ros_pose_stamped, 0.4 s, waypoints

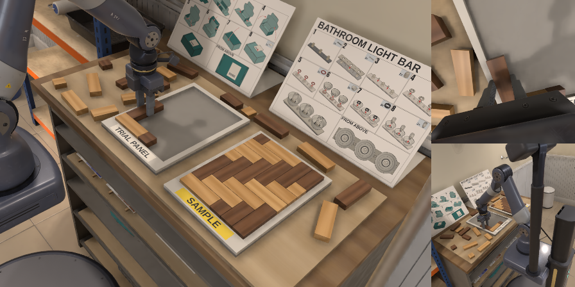R 458 -8 42, 0 0 -100, 0 -100 0, 34. Base. Camera -100 -798 741, 56 51 -65, 72 -69 8
pose: {position: {x: 0.4580, y: -0.0079, z: 0.0425}, orientation: {x: 1.000, y: -0.002, z: -0.001, w: 0.000}}
gripper: {position: 0.0338}
base: {forward: 0.0000, left: 0.0000, turn_left: 0.000}

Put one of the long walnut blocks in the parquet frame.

pose: {position: {x: 0.4582, y: -0.0083, z: 0.0428}, orientation: {x: 1.000, y: -0.002, z: -0.001, w: 0.000}}
gripper: {position: 0.0488}
base: {forward: 0.0000, left: 0.0002, turn_left: 0.000}
